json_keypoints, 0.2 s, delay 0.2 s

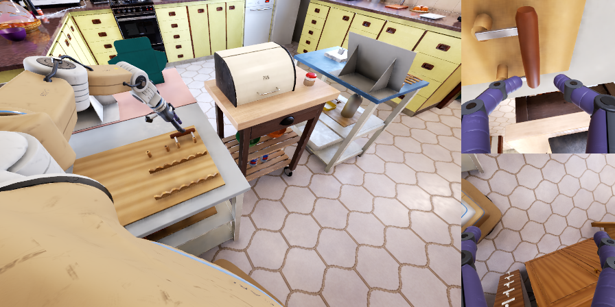R 247 -375 434, 42 11 -90, 64 -74 21, 126, tips 0 -74 146, 0 74 147. L 474 589 83, 42 -9 -90, 49 86 14, 36, tips 0 26 146, 0 -26 147. Base. Head 34 49. Camera 81 45 611, 54 37 -75, 56 -83 0
{"right": {"points": [196.5, -388.7, 542.1, 199.7, -321.6, 418.7, 293.7, -429.2, 449.0], "thumb": [0.0, -74.4, 146.1], "index": [0.0, 73.6, 146.7]}, "left": {"points": [424.2, 599.1, 191.2, 487.9, 612.8, 86.7, 460.6, 565.0, 78.6], "thumb": [0.0, 26.2, 145.9], "index": [0.0, -26.1, 146.5]}, "base": [0.0, 0.0, 0.000], "head": [0.600, 0.850]}

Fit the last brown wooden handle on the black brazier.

{"right": {"points": [195.9, -388.5, 542.2, 199.1, -321.4, 418.9, 293.1, -429.0, 449.3]}, "left": {"points": [421.4, 598.5, 182.2, 485.1, 612.3, 77.7, 457.8, 564.3, 69.6], "thumb": [0.0, 25.9, 146.2], "index": [0.0, -26.2, 146.5]}, "base": [-0.1, 0.0, 0.000]}
